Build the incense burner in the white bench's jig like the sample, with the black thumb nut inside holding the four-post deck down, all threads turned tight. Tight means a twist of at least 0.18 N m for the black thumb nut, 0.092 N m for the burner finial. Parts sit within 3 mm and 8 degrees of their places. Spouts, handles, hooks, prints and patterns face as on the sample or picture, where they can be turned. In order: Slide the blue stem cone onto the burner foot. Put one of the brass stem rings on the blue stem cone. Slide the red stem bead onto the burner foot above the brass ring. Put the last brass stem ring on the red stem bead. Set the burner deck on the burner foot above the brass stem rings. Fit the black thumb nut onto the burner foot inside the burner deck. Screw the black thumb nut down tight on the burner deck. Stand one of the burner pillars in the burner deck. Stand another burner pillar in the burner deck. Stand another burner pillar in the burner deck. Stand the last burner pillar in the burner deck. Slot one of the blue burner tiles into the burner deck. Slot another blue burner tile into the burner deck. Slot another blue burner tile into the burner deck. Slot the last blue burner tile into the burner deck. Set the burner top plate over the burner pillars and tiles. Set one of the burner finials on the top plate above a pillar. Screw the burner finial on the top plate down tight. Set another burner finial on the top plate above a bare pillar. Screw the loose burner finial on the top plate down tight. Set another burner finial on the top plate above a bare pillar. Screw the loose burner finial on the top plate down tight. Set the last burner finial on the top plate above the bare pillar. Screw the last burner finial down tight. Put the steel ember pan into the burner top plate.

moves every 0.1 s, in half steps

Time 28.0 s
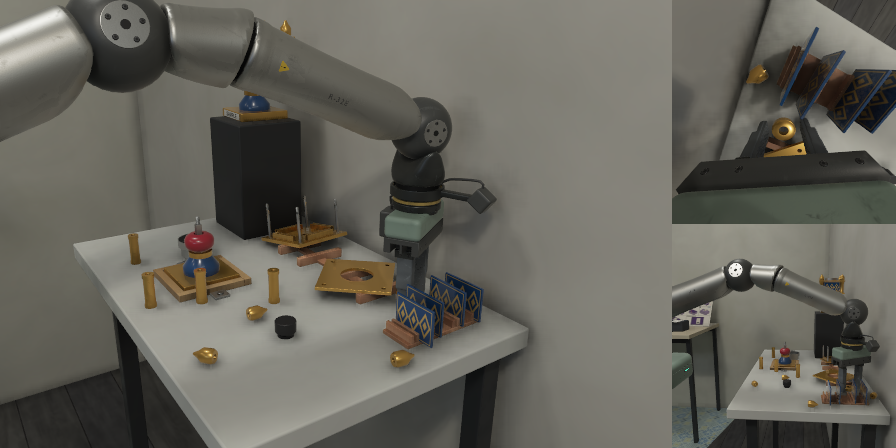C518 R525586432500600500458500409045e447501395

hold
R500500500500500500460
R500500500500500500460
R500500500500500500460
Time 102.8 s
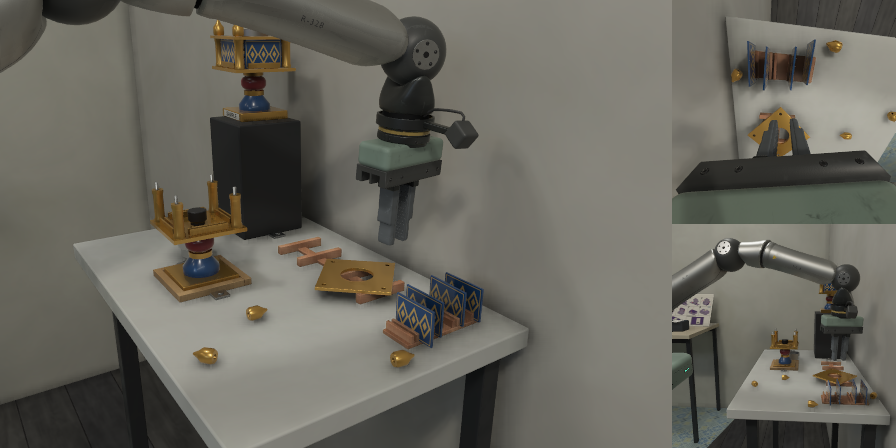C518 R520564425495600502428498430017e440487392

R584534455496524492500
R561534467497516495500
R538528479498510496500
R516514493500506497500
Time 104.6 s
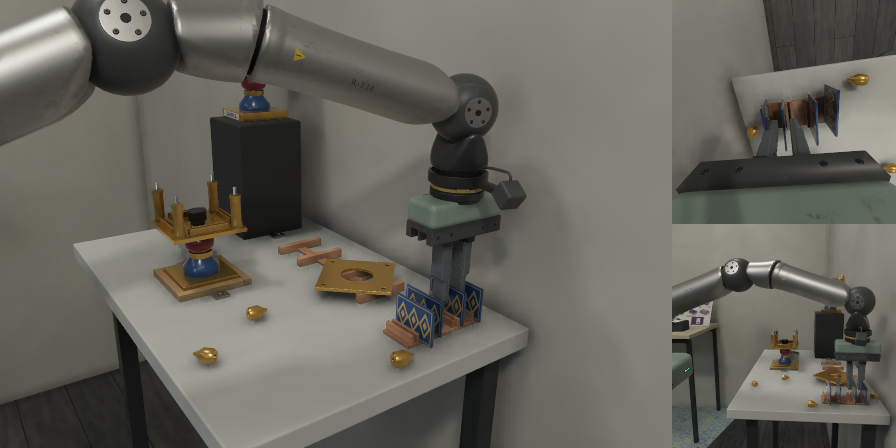C518 R535578417500600500416500446017e450501390

hold
hold
hold
R500496500
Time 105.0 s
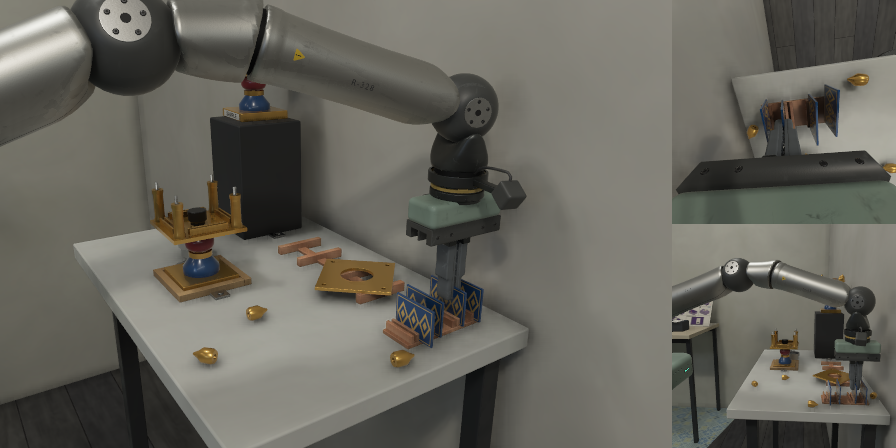C518 R535578417500600500416500446002e450501390

R500482500
R497464500
R489454504
R474452512e470466514
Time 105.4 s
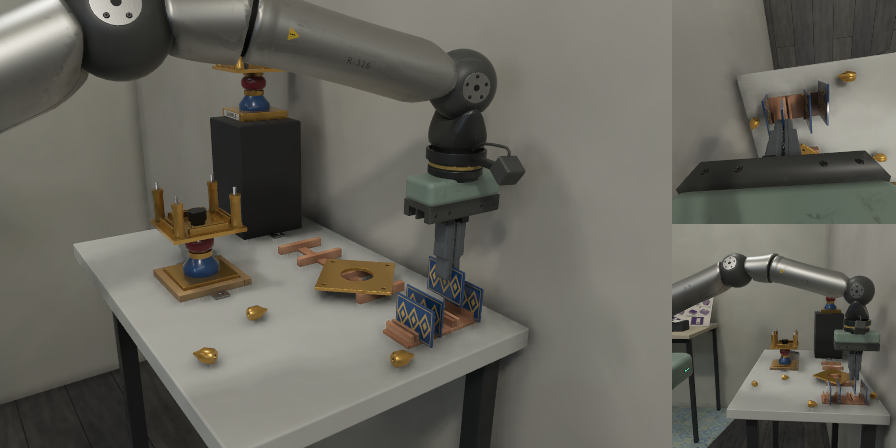C518 R533570418500600501416500446002e449498390

R446452525e447444524
R421450536
R410450540
R409454541
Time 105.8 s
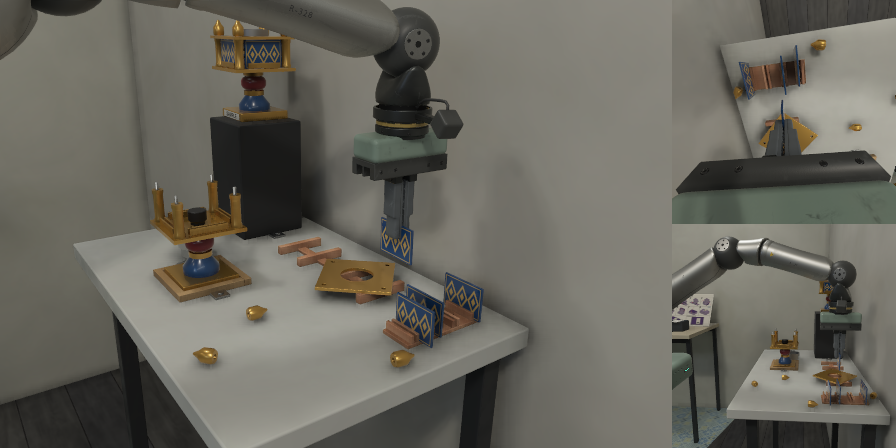C518 R516560426500600501416501446002e435483395

R408458543499498502500
R406458542
R408458543
R408458543
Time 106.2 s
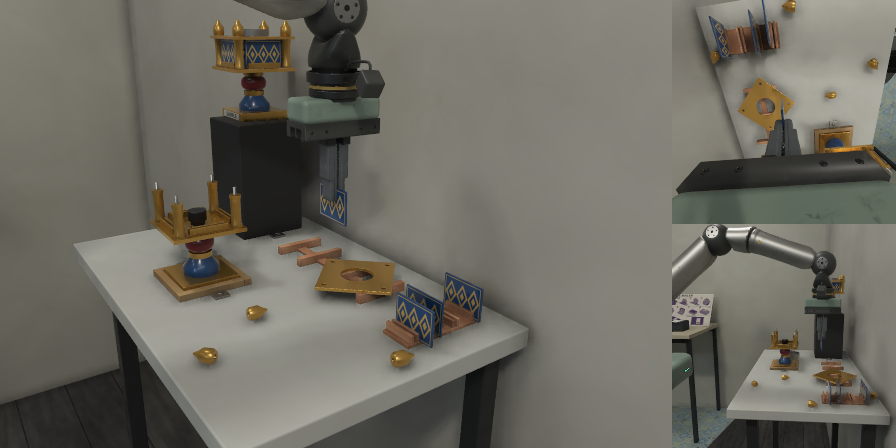C518 R496550435500600500416500445002e419471396

R406460542500498500500
R405462543
R403466545
R403470545
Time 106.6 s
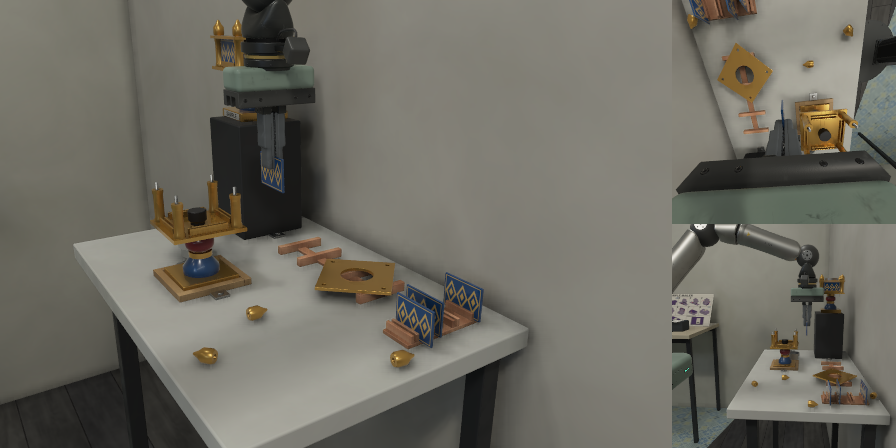C518 R475543445500600500417501445002e404462394

R406482542
R413496540500498500500
R440514528
R472526516
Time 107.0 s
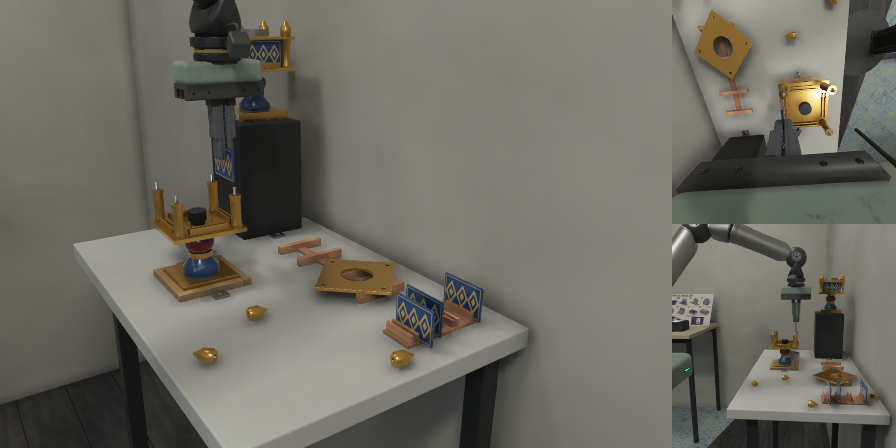C518 R459543452501600500417501444002e395459393

R492522504
hold
hold
hold
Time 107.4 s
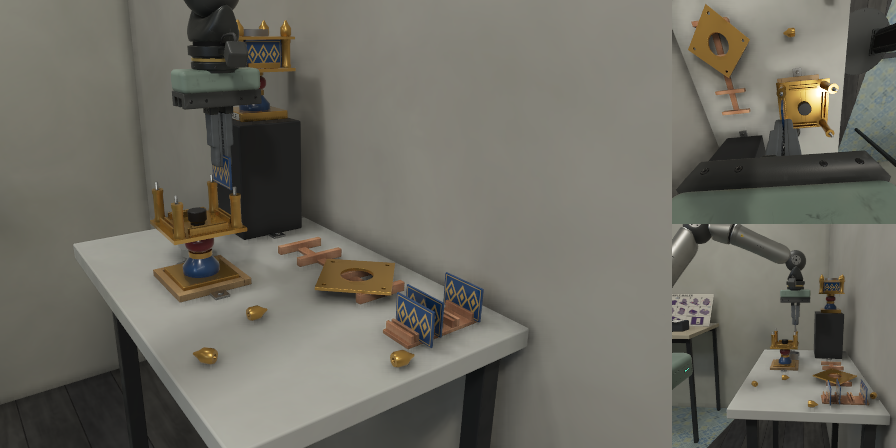C518 R458545452500600500417501444002e394459394

R502510501
R503520500
R501530498
R500536500
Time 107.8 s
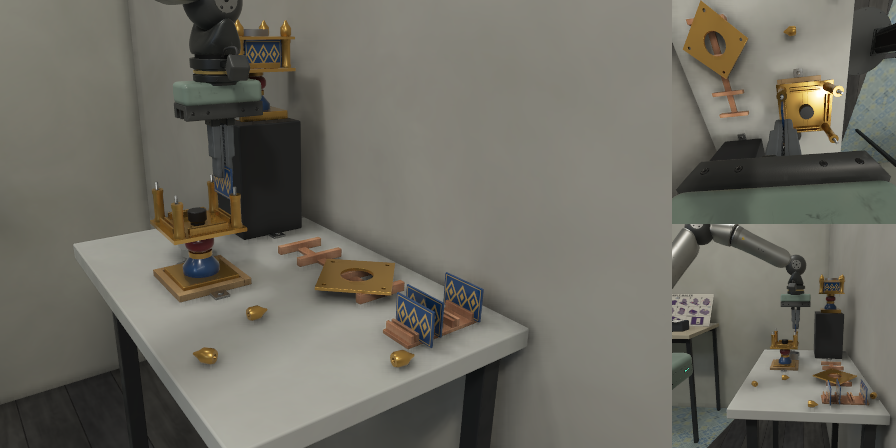C518 R459550452500600500417500444002e395460395

R499536502
R500528500
R500514500
R500504500
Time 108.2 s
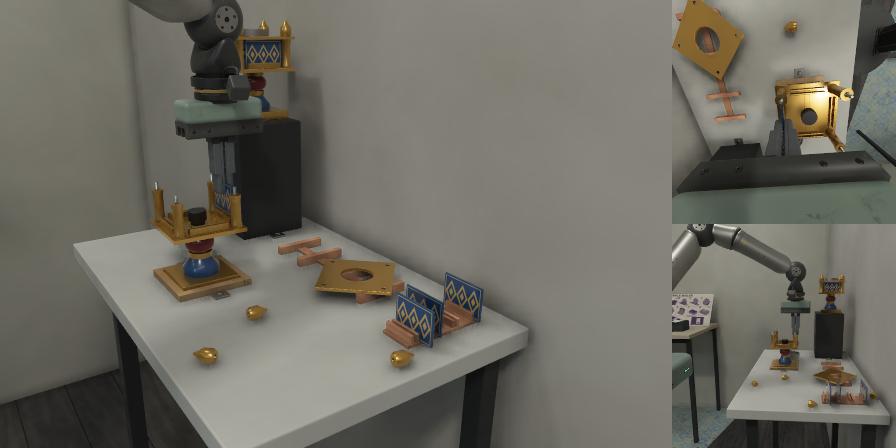C518 R459555452500600500417500444002e396461396

hold
hold
R500506500
R500512500
R500514500
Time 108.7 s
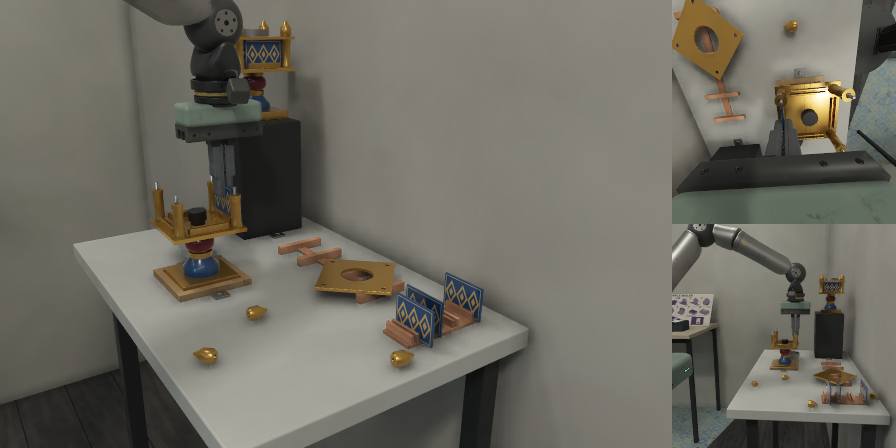C518 R459556452500600500417501444002e396462397

R500512500
hold
hold
hold
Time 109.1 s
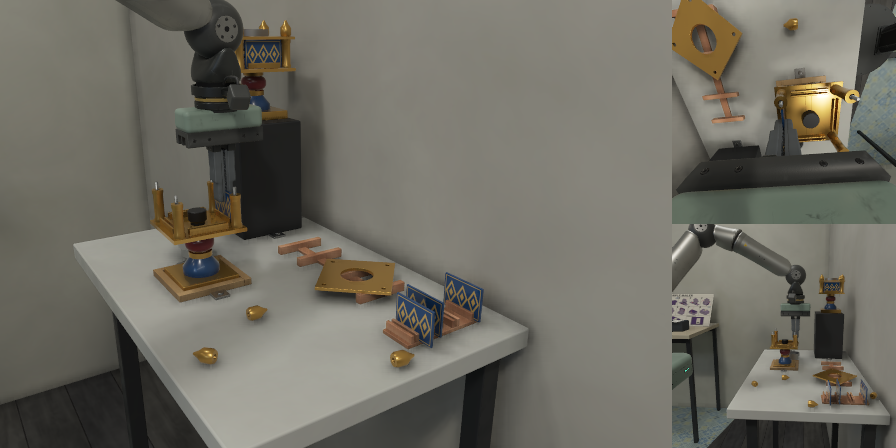C518 R459558452500600501417501444002e396462397

R500500500500500500512
hold
hold
hold
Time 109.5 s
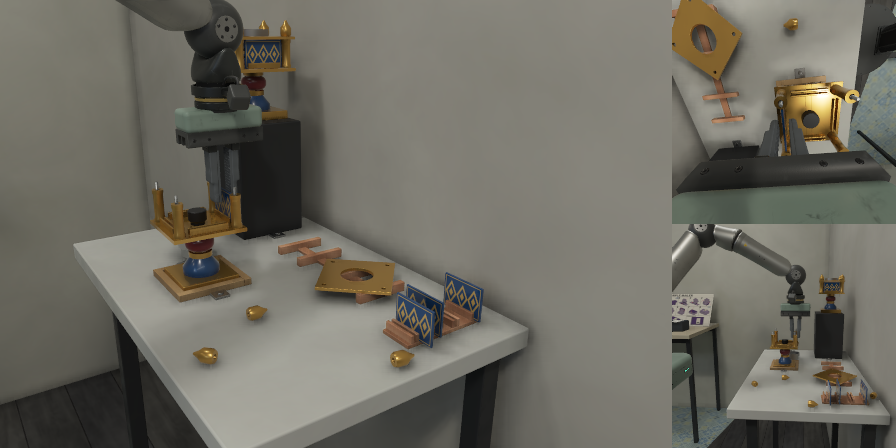C518 R458558452500600501417501444014e396462397

R500490500
R500474500
R511454493
R525440482
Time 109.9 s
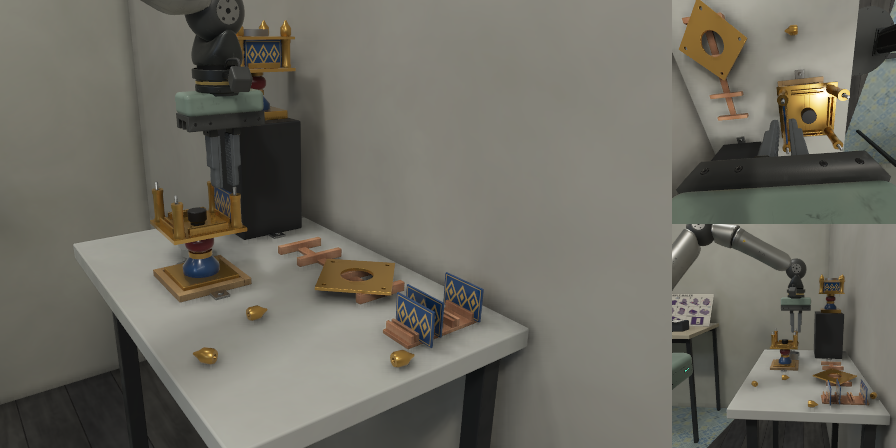C518 R460550451500600501417501444014e396461395

R546448466
R566476451
R578500443e535508498
R580514441499498502500
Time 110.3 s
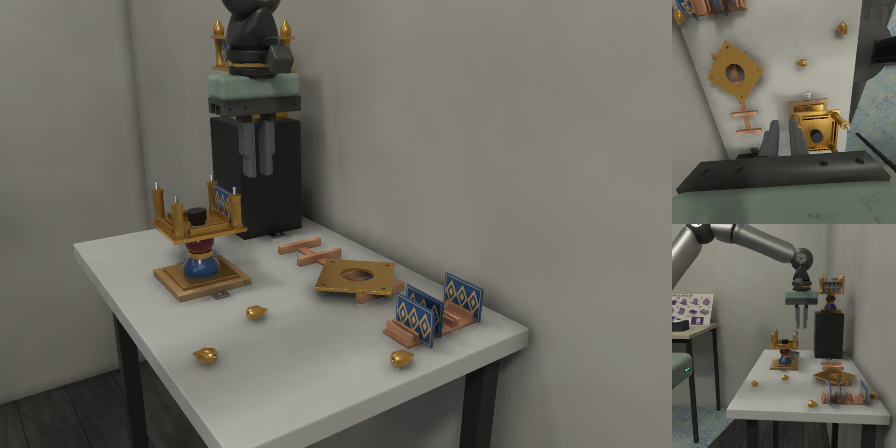C518 R475546440500600501417500444014e401460392

R577524441
R580530441
R577532444
R576536446
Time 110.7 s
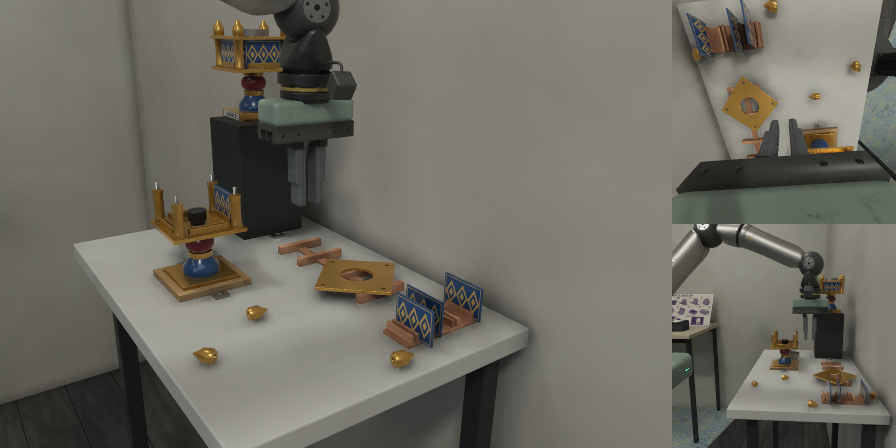C518 R492553428499600500418500443014e412465392

R576538443
R576538443
R574538445
R574538445501498498500
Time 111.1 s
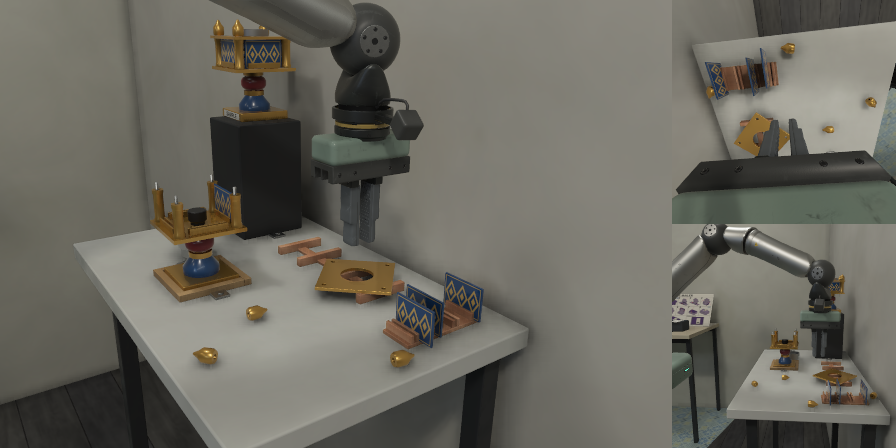C518 R508561415499600500418500443014e425471391

R572540448
R569540451
R556538461498500499500
R534534474
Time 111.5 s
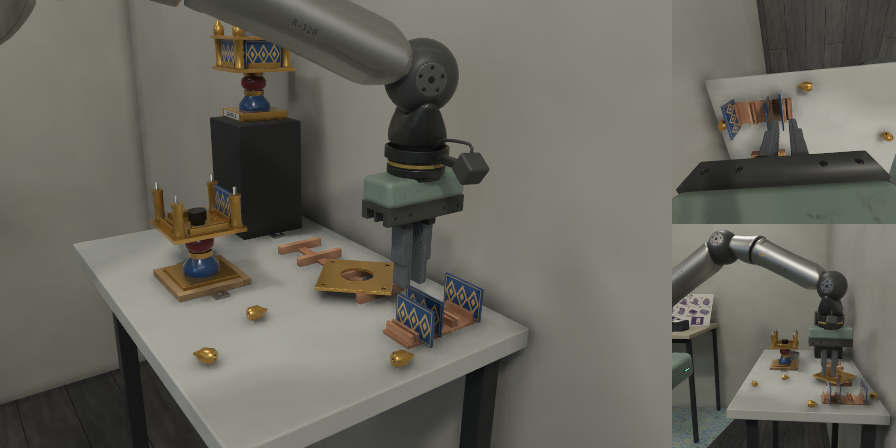C518 R522570405500600500418500443014e437480389

R515522489
R505510497
R500502500
hold
hold
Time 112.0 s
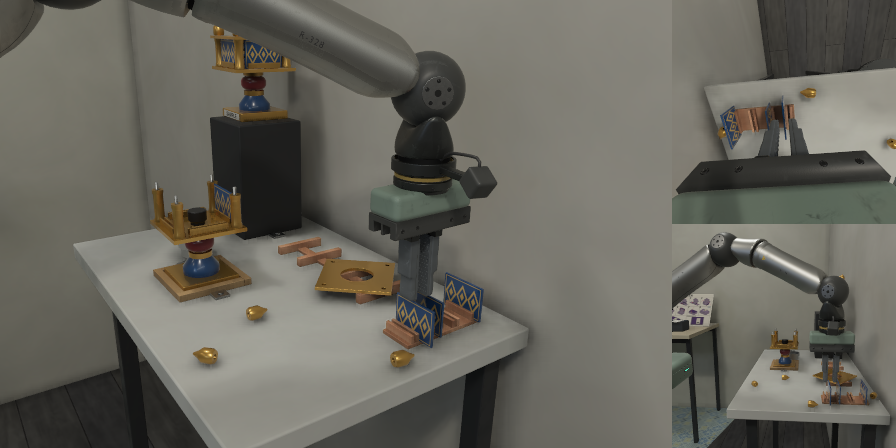C518 R523572405500600500418500443014e439482388

R500514500
R500528500
R500532500
R500524500
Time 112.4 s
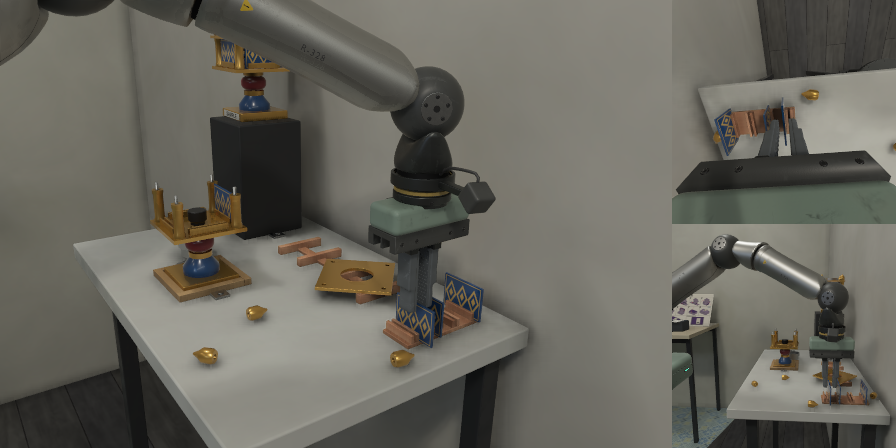C518 R523576405500600500418500443014e440484389

R500514500
hold
hold
hold
R500500500500500500486
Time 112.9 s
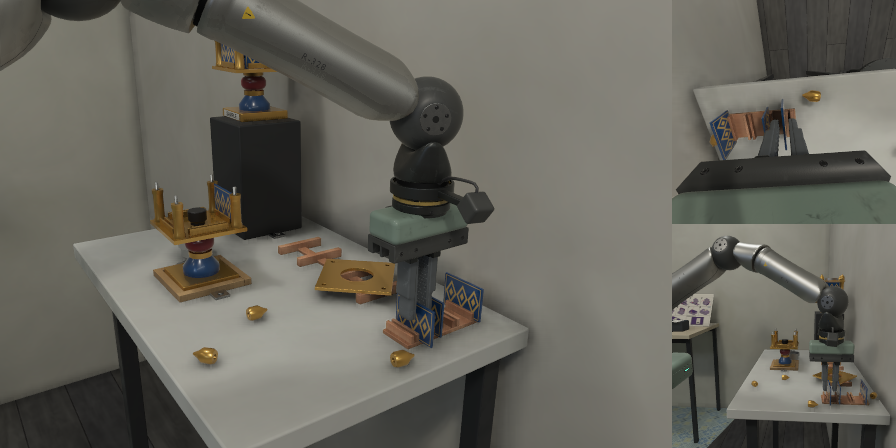C518 R523578405500600500418500443014e441484389

hold
hold
hold
R500490500
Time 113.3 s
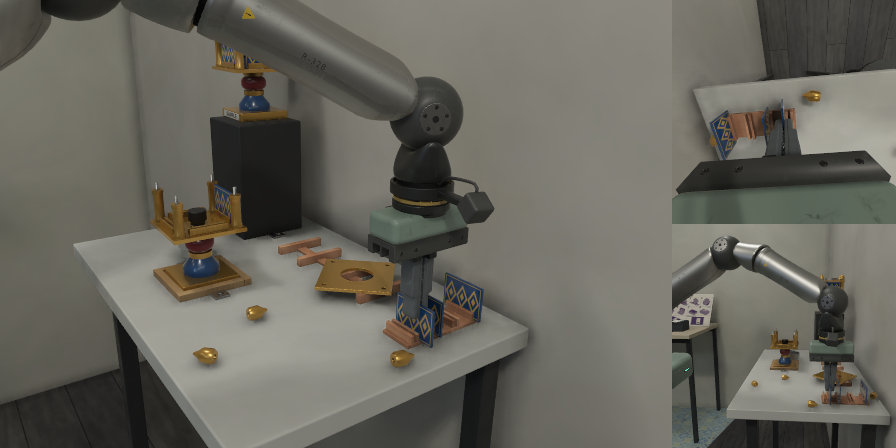C518 R523578405500600500418500443002e441484389

R500474500
R496462502
R485456506
R466454516
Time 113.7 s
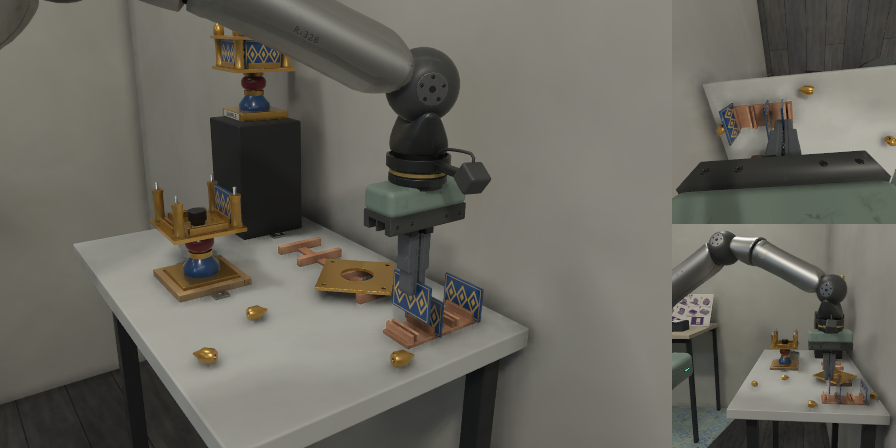C518 R521570405500600500418500443002e438481388

R439454527
R420456535
R414458538
R413460540e428454505
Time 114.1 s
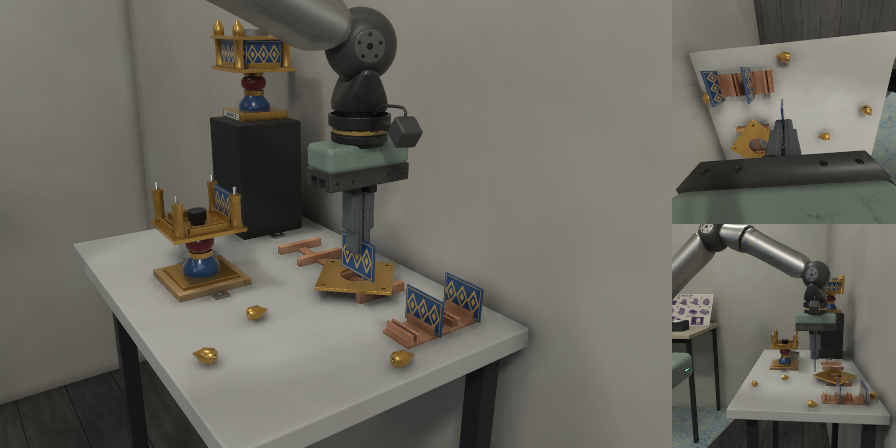C518 R503560413501600500418501443002e424469389

R411460538e426456501
R410460540
R411462538
R410464540499502502500
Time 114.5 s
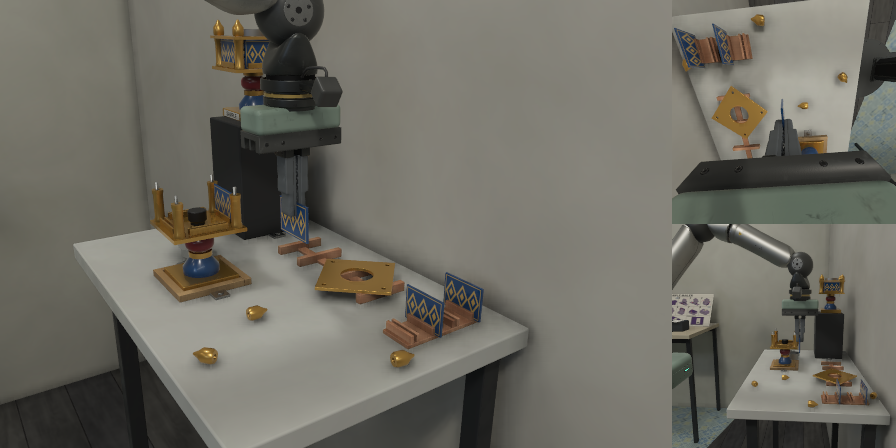C518 R484552422500600500418500443002e409460388

R412464541
R412466541
R409466541
R407468540
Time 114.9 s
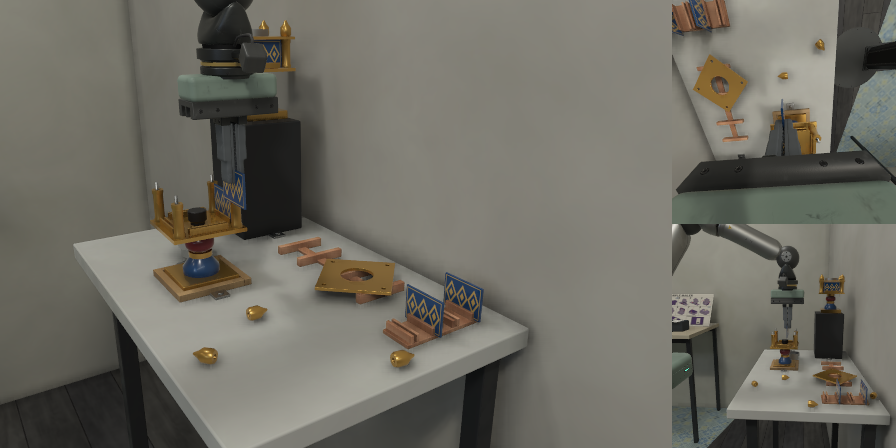C518 R464544431500600500418500443002e396453383

R407474540500502500500
R410482540
R413492540
R432508532
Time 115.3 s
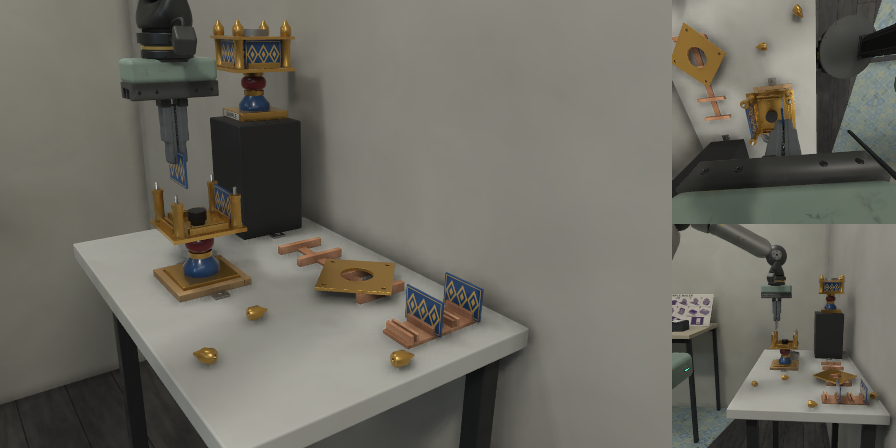C518 R444541439501600500417500444002e387450378

R462524518
R485526509
R496514502
hold
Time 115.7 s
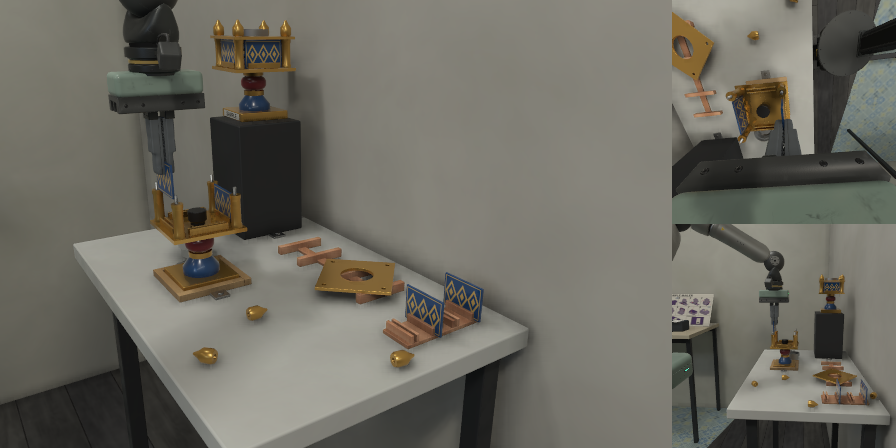C518 R441545441500600500417500444002e385450380

hold
hold
R500510500
R501522498
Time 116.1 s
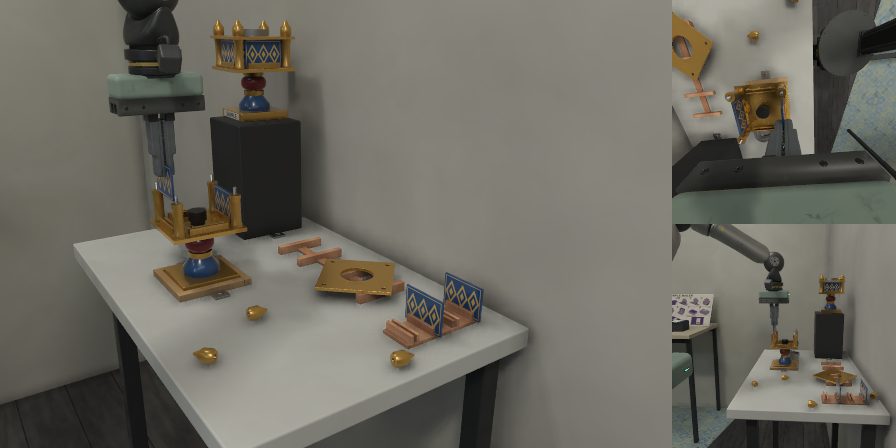C518 R441546441500600500417500444002e386450380

R502534501
R500542500
R500538500
R500530500
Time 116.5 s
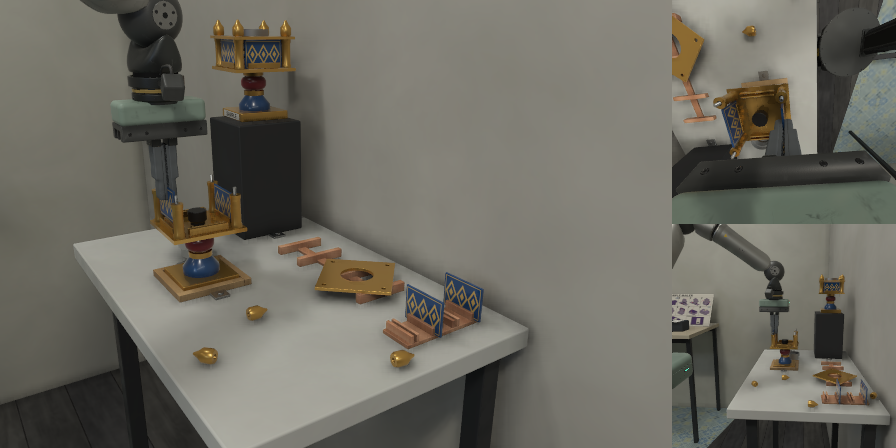C518 R441555441500600500417500444002e387452383

R500522500
R500518500
R500510500
hold
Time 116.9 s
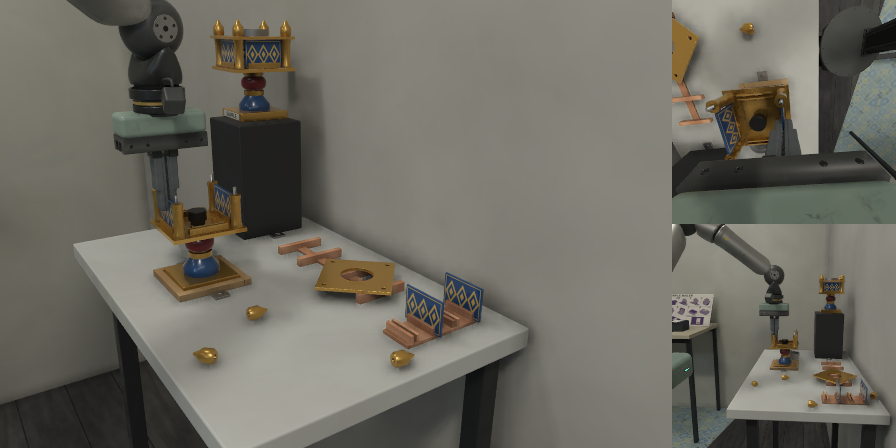C518 R441558441500600500417500444002e387453385

hold
R499502502500500500514
hold
R500500500
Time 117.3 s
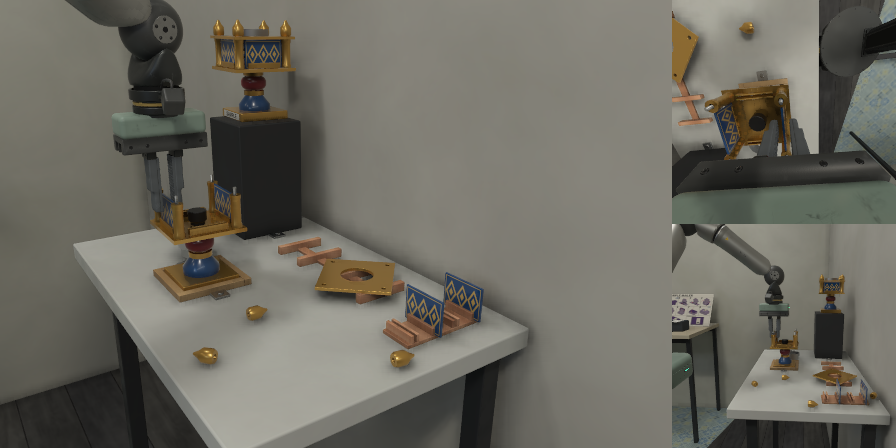C518 R441558441500600500417500444016e387453385

hold
R500488500
R500468500
R515450494
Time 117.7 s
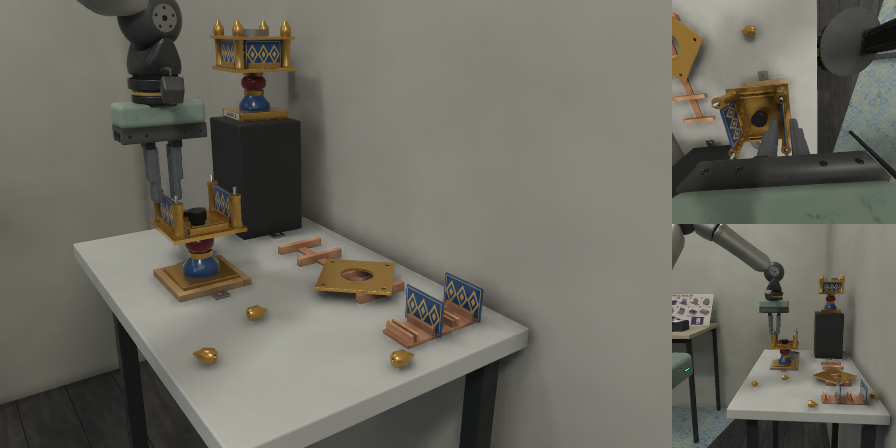C518 R441553441500600500417500444016e387452384

R541440485
R569452476
R589480467
R599504465
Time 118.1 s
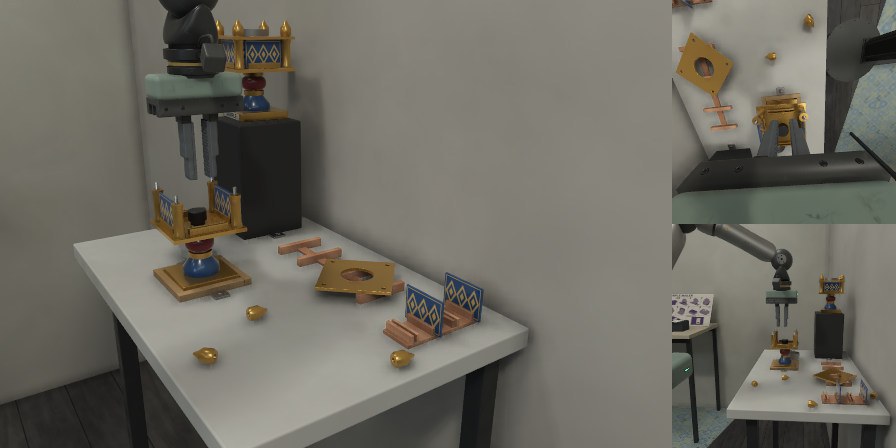C518 R457545435500600500417500444016e391452382

R603516463500498500500
R602524465e553530530
R600530463e557534531
R599532465
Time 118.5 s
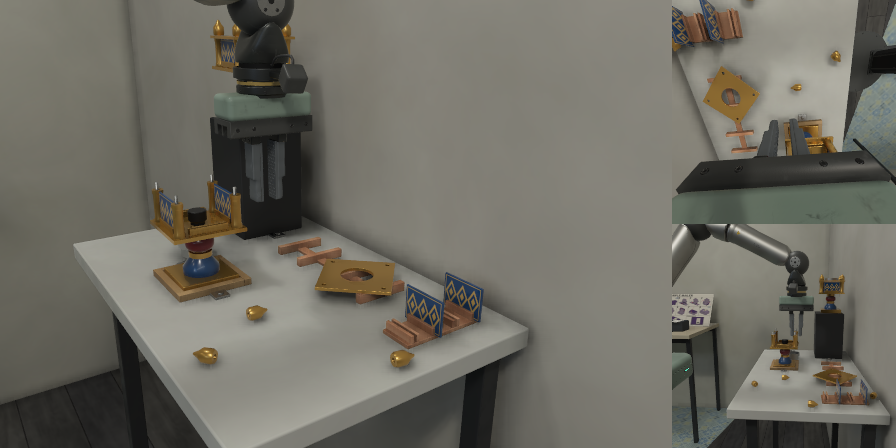C518 R480551427500600500418500443016e403458388

R599534465
R599536465
R599536465501498498500
R596538465
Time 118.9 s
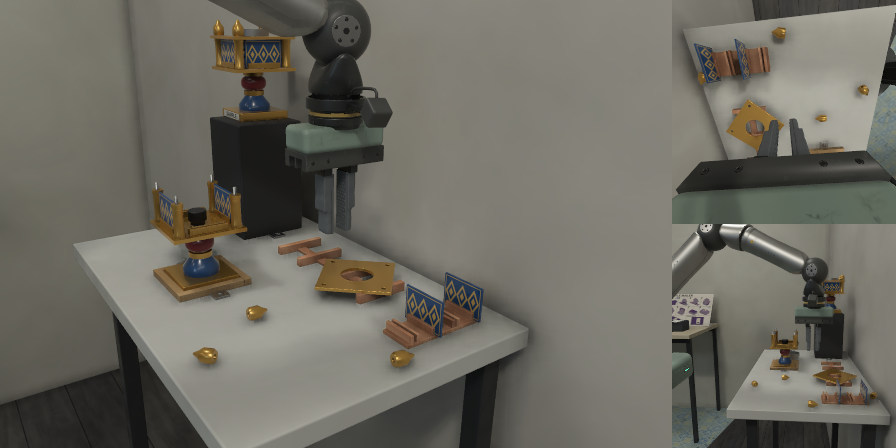C518 R502559419500600500418500443016e419468392

R596538465
R595540467
R591540469
R574540473
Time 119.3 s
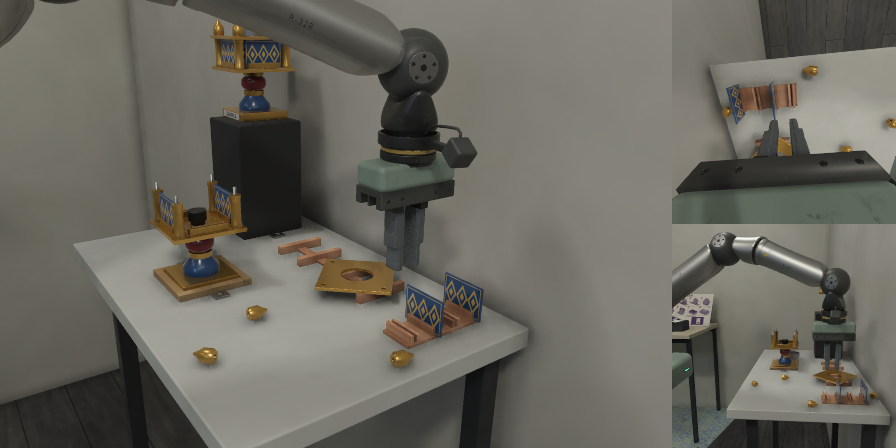C518 R522567412500600500418500443016e436481391

R548534483
R525524492
hold
R501502498500500500500
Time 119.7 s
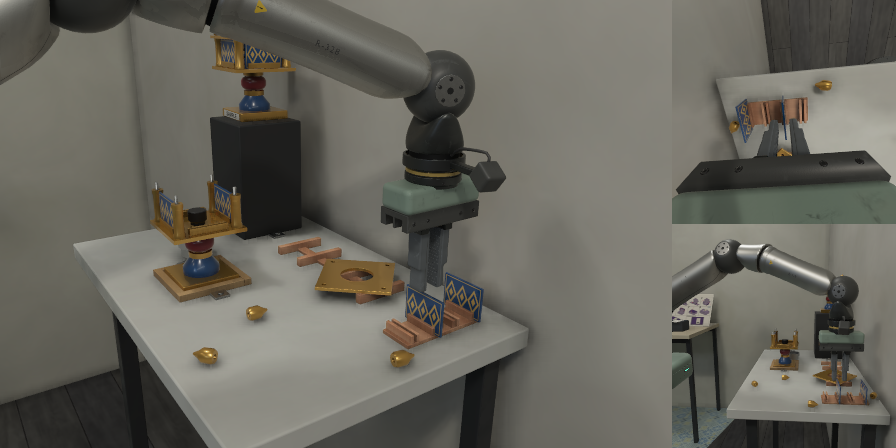C518 R527572410500600500418500443016e442487390

hold
hold
R500516500
R499530502
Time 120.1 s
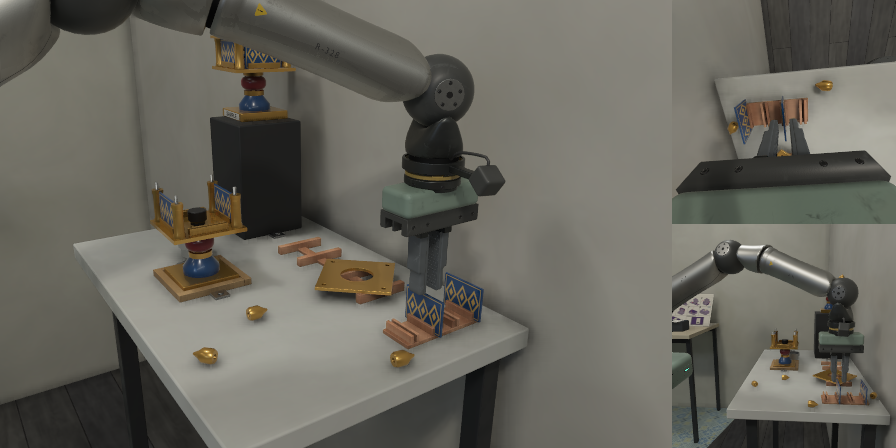C518 R526574410500600500418500443016e442487390

R500532500
R500522500
R500514500
R500506500
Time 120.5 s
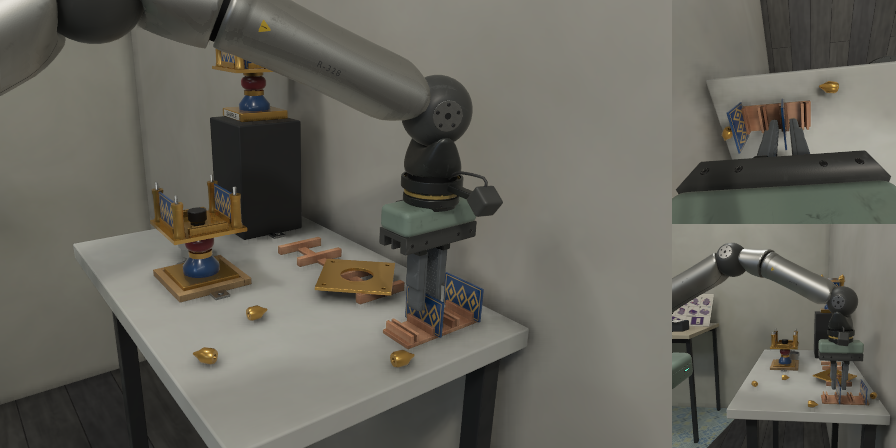C518 R526578411500600500418500443016e443489391

hold
hold
R500498500500500500484
hold
hold
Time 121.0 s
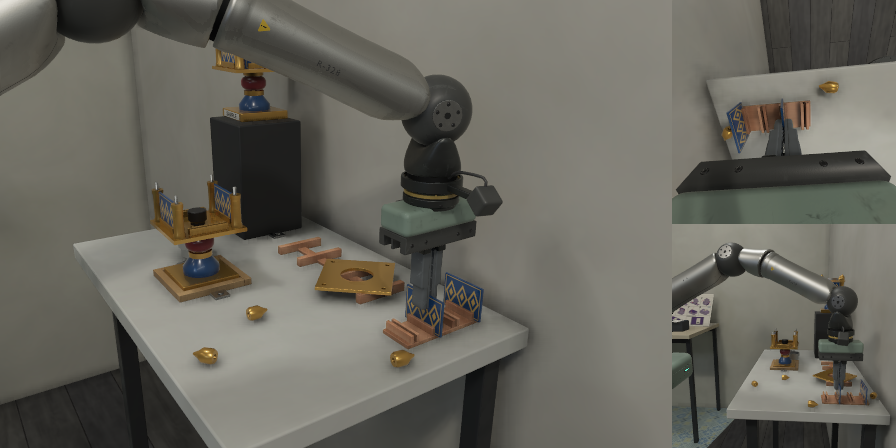C518 R526578411500600500418500443002e443489391

hold
R500492500
R500474500
R497460500500496500500
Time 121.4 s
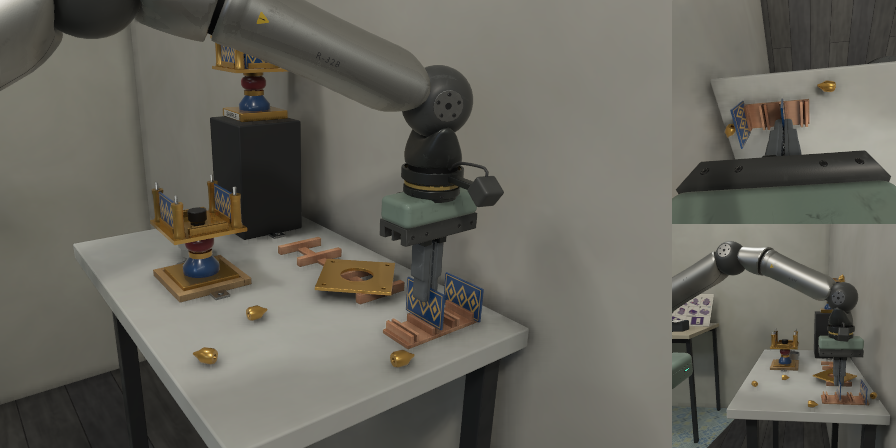C518 R526574411500600500418500442002e443488391

R489456504500490500500
R474458510500482500500
R458462517500470500500
R445464522500464500500
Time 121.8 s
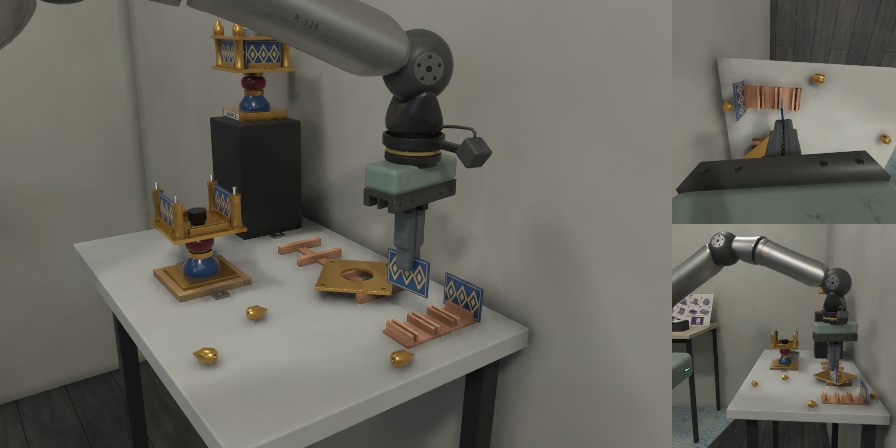C518 R519566413501600500430501429002e437481390

R440464523499462502500
R438466524499462502500
R438468524500462500500
R438468524500462500500
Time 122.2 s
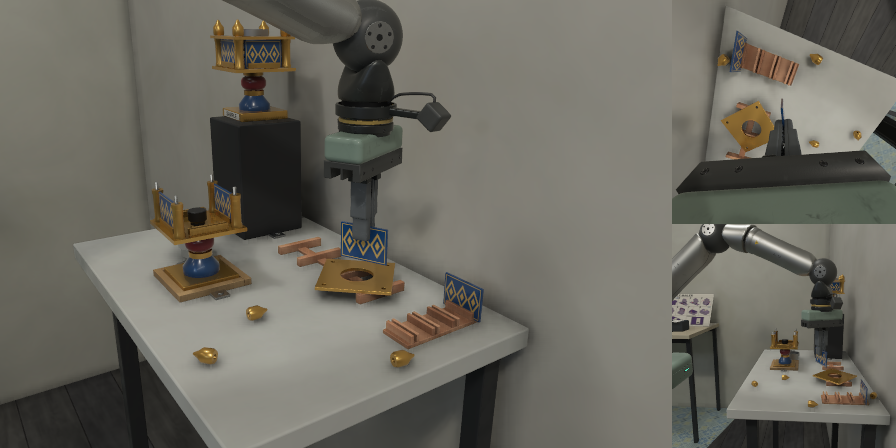C518 R506558418501600500453501412002e427471388

R438468524499462502500
R438470524499462502500
R436472525500462500500
R437470523500462500500
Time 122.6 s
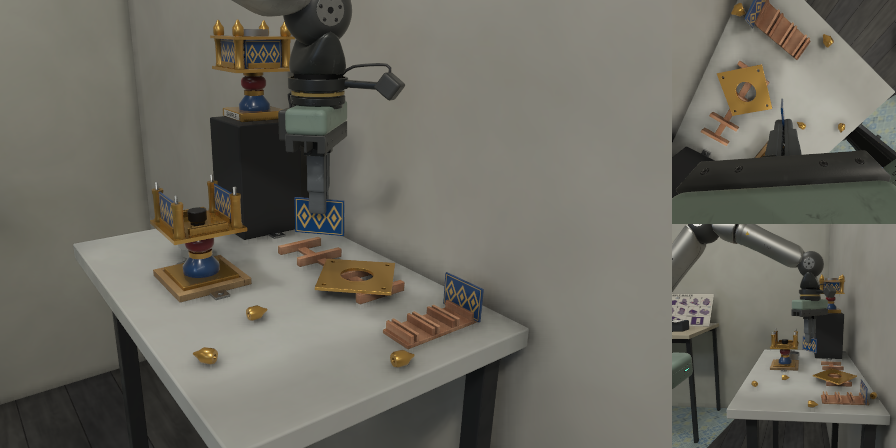C518 R492552424501600500481500402002e417463385

R438470524500462500500
R438472524499462502500
R438472524499462502500
R437474526502462501500
